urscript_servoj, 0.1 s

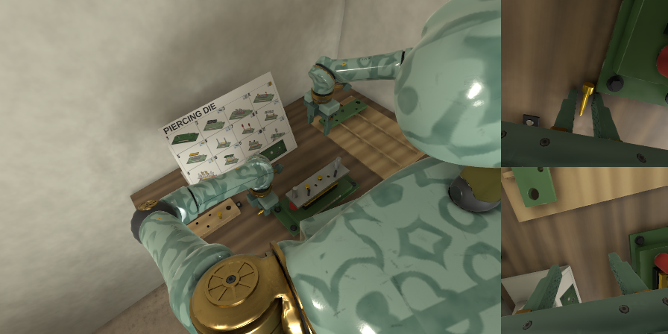R joints 88 22 -103 66 -115 88 -86, 564 -159 115, 0 0 -100, -97 -26 0, 68. L joints 66 30 -96 99 87 -89 25, 397 119 6, 0 0 -100, -96 -26 0, 22. Torso joints 389. Base. Camera -12 215 779, 60 -12 -79, -33 -94 -12
servoj([1.5429, 0.3884, -1.7959, 1.1603, -2.0069, 1.5282, -1.4989]) # right
rq_move(98) # right
servoj([1.1469, 0.5311, -1.6711, 1.7299, 1.5263, -1.5587, 0.4450]) # left
rq_move(204) # left
set_torso([0.389])
set_base([0.000, 0.000, 0.0000])

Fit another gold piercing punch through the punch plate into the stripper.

servoj([1.1463, 0.5296, -1.6714, 1.7286, 1.5263, -1.5585, 0.4449]) # left
rq_move(255) # left
